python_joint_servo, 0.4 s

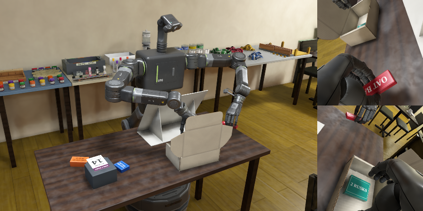R joints 88 40 -91 97 100 -51 -25, 482 -73 150, 0 0 -100, 24 97 0, 76, tips 15 1 124, 21 92 125, 4 92 125, -13 93 122, -27 90 109. L joints 97 72 -116 109 110 -38 -44, 408 273 83, 0 0 -100, -42 91 0, 27, tips 15 -23 125, 21 -64 126, 4 -65 125, -13 -64 122, -28 -60 109. Torso joints 274. Base. Camera 1576 -886 885, -80 45 -40, 48 88 3
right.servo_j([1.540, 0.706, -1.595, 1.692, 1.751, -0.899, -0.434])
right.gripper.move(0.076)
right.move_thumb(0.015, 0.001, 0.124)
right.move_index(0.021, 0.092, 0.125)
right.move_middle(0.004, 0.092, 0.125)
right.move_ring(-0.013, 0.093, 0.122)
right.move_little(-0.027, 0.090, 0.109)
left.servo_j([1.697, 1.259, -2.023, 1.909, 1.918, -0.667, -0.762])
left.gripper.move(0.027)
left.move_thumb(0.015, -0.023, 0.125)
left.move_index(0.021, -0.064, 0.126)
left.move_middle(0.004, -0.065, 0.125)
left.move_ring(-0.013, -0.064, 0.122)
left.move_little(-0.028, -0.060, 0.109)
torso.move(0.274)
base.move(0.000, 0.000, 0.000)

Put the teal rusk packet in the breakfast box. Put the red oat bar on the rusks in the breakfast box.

right.servo_j([1.627, 1.044, -1.650, 1.970, 1.603, -0.855, -0.106])
right.move_little(-0.027, 0.093, 0.108)
left.servo_j([1.722, 0.980, -2.006, 1.848, 1.945, -0.652, -0.689])
left.gripper.move(0.012)
left.move_thumb(0.014, -0.032, 0.123)
left.move_index(0.021, -0.059, 0.124)
left.move_middle(0.004, -0.064, 0.125)
left.move_ring(-0.012, -0.061, 0.121)
torso.move(0.271)
base.move(0.000, 0.000, 0.001)
